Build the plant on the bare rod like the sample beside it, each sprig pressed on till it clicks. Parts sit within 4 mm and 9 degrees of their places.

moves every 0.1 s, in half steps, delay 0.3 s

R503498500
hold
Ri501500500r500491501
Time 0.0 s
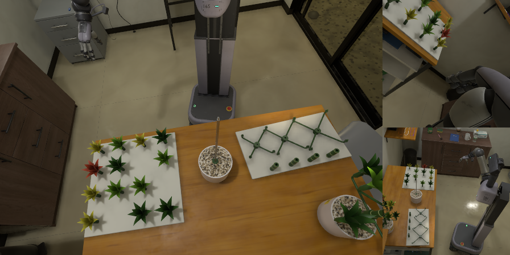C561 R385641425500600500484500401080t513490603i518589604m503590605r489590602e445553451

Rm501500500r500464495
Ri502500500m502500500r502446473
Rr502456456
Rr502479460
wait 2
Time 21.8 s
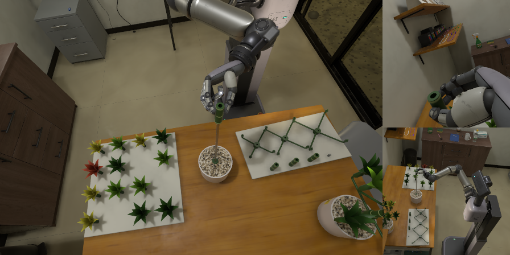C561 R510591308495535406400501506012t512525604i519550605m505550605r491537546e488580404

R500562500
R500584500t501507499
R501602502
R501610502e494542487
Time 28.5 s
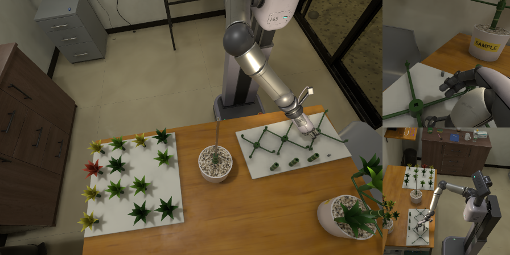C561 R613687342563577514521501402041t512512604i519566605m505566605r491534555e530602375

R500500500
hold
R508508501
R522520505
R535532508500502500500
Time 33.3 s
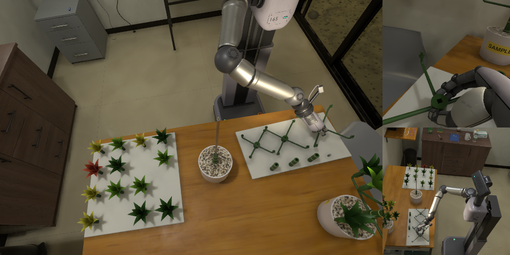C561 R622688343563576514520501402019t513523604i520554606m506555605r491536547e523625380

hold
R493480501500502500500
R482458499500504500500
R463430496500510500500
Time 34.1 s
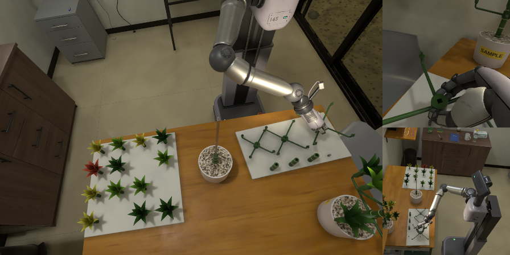C561 R616678342564576511516500401019t513523604i520554606m506555605r491536547e516620380

R432384488500518500500t501509498i500495498m499496499
R432384488500518500500t501510498i500494498m499495499
R432384485498518501500t501511497r500500499
R434384484500518500500t501510498i499495499e453444537
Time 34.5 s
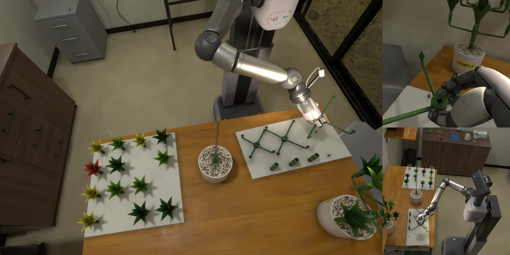C561 R604658339565576504505500400019t513523604i520554605m505555605r491536547e505608384

R437384481500516500500t501509498i499496499m500496499e454454539
R443382476500516500500t500507498
R448380472500514500500m500497499
R451378470500514500500
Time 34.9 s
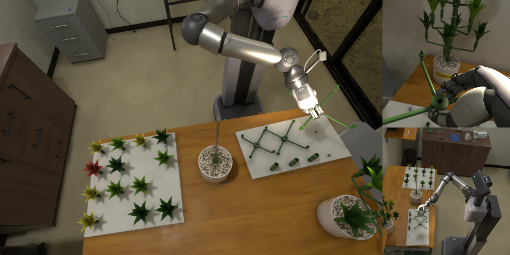C561 R592638336565576496494500400018t513523604i520554605m505555606r491536547e496597390

R450380468500514500500r500500501
R441382467500516500500
R431390468500518500500
R420400469500520500500e485486522
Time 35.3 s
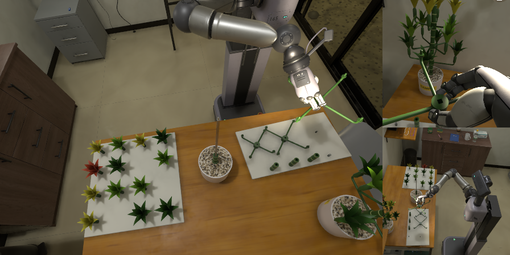C561 R583620331564576491486500401019t512523604i520554605m505555606r491536547e492591394

R410410469497520500500e481492525
R397424469498522501500
R388436471500522500500
R382452473500524500500
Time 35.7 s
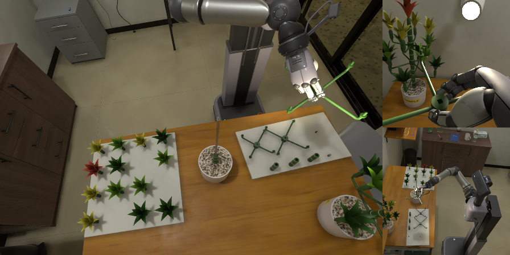C561 R571601325563576484476500403019t512523604i520554605m505555606r491536547e490586398

R376464475500524500500
R375476476498524501500
R371484479498524501500
R371492479500524500500
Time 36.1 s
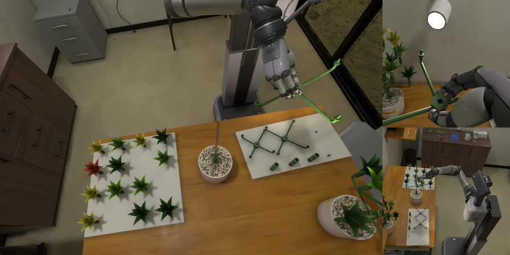C561 R548589319560576475461500408019t512523604i520554605m505555606r491536547e485586405

R371496479500524500500
R377500480500522500500
R390504483498520501500
R414508484498516501500
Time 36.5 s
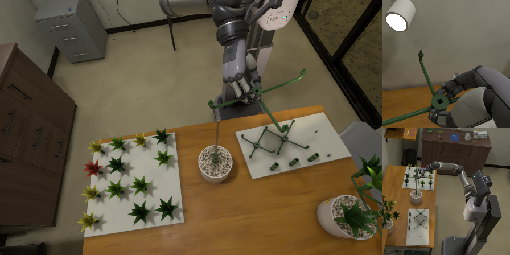C561 R527588315557576467450500414019t512523604i520554605m505555606r491536547e481587409

R442508487500512500500
R468506492500508500500
hold
hold
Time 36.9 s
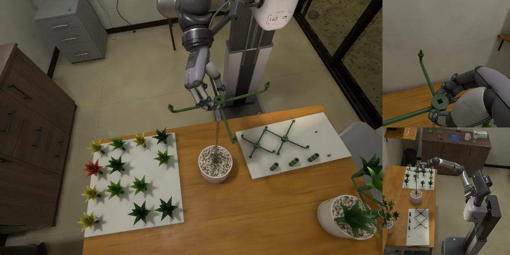C561 R507589311552575460440500420019t512523604i520554605m505555606r491536547e479590412

Rt502507499m500496498
hold
R504498499
R511500494502504503500
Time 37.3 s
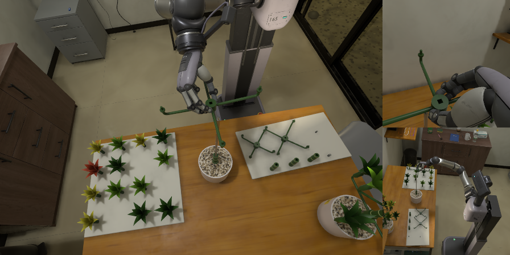C561 R505589310551576459438500421019t512523604i520554605m505555606r491536547e479590413

R520504487504506505500
R525506483504508505500
R523506484504508505500
R517506489t500508498m500497499
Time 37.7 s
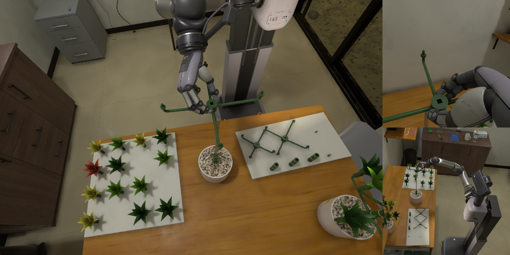C561 R506590309550577459437500422019t513522605i520554605m505554605r491536547e479589411

R512508493502504503500
R508508497
R504510499
R503512500
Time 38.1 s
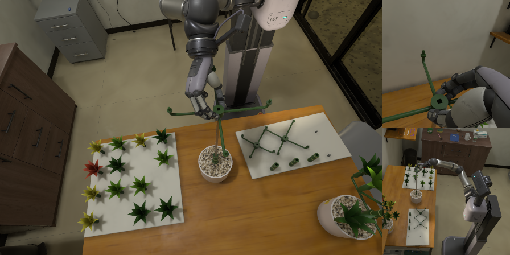C561 R509591307547578459434500425019t513522605i520554605m505554605r491536547e481588409

R501514502
R501516502
R502516503
hold
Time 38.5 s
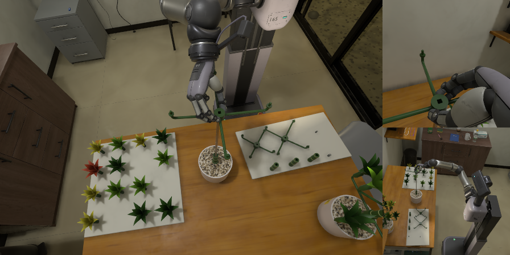C561 R510594306546579459434500425019t513523604i520554605m505554605r491536547e481588408

hold
hold
hold
R501512502
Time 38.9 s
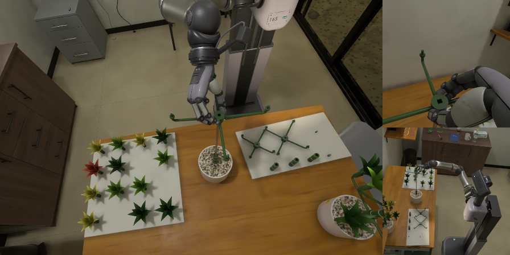C561 R510596306546579459434500425019t513523604i520554605m505554605r491536547e481589409

R501528502
R501548502
R501562502e489528506
R503582500
R503598500
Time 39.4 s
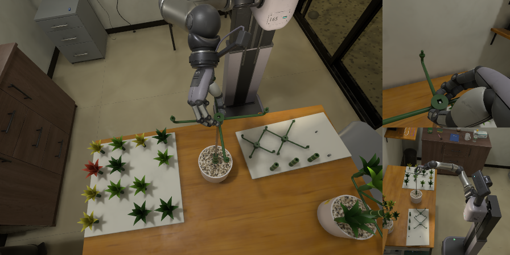C561 R510599306546579459434500425019t513523604i520554605m505554605r491536547e480590409

R501610502
R501616502
R501618502
R501618502
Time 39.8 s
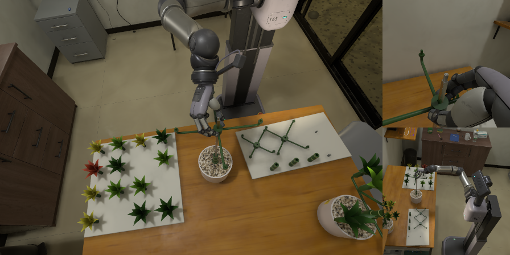C561 R510616306546579459434500425019t512523604i520553605m505554605r491536547e478596412

R501616502
R502614503
R502604503
R501590502
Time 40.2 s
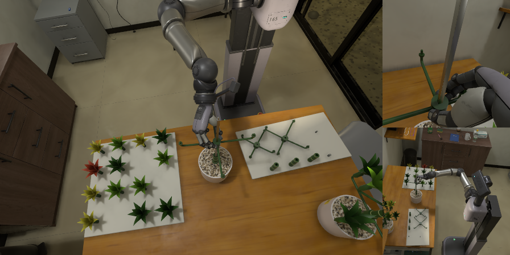C561 R509637306546579459434500425019t512523604i520553605m505554605r491536547e477600412

R501566502
R501546502
R503524500
hold
